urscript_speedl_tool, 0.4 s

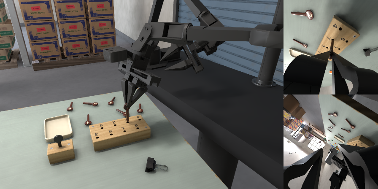R 79 228 676, -90 41 -11, 40 72 -57, 34. L -43 285 505, -34 91 -25, 58 -1 -82, 5. Camera 381, -1 45 89, 100 1 0

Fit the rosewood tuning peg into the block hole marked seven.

speedl(in_tool([0.000, 0.000, 0.000, 0.00, 0.00, 0.00]), a=5) # right
rq_move(123) # right
speedl(in_tool([0.004, -0.004, 0.011, 0.01, -0.02, 0.00]), a=5) # left
rq_move(255) # left
